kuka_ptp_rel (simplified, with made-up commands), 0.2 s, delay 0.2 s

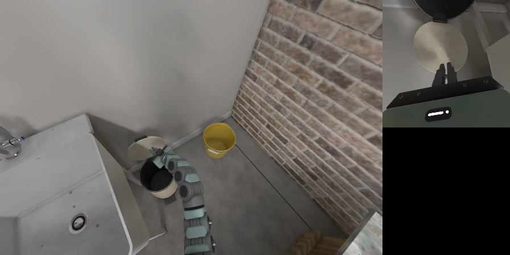R joints -9 2 7 24 54 -19 -50, 649 225 588, 54 66 -53, -78 63 -1, 8. Torso joints 101. Base. Head 0 58. Camera 289 0 1415, 53 0 -85, 0 -100 0

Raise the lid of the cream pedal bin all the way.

PTP_REL {A1 2.52, A2 -0.61, A3 0.83, A4 0.79, A5 1.92, A6 -0.64, A7 -0.35}
GRIP(61.7)
